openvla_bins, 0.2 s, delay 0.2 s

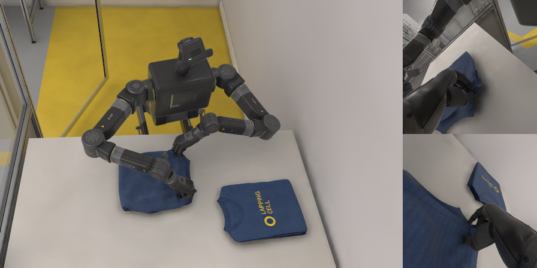R -74 272 1916, -4 72 69, 100 1 4, 18, tips 15 24 124, 15 71 125, 7 44 74, -10 41 63, -22 39 58. L -91 79 2029, -14 68 72, 97 -6 25, 3, tips 15 -49 122, 21 -69 125, 4 -65 126, -13 -62 121, -28 -64 109. Base. Camera 2465, 8 -65 -76

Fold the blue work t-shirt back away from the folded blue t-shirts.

129 127 127 128 127 129 14 129 132 127 129 124 127 128 128 126 128 128 125 129 128 126 128 128 128 128 128 128 1 128 128 128 128 128 128 128 128 128 128 128 128 128 128 128 128 128 128
